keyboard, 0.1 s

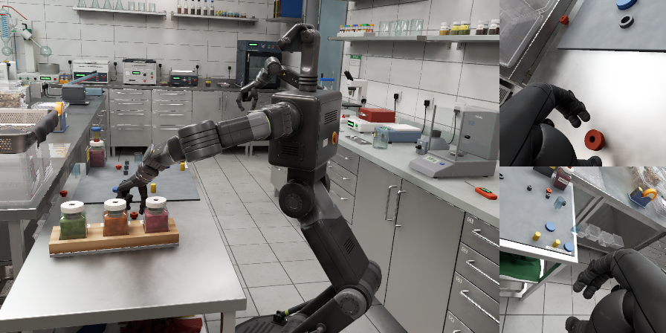R 3 282 2045, 0 100 0, -98 0 22, 30, tips 15 25 125, 24 69 126, 6 69 125, -10 40 66, -21 39 60. L -362 549 1405, 0 100 0, 92 0 -40, 44, tips 15 -18 124, 23 -76 125, 6 -77 125, -10 -40 66, -22 -39 59. Base. Camera 585, 1 26 96, 100 -5 0

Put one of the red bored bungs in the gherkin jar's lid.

L> f3
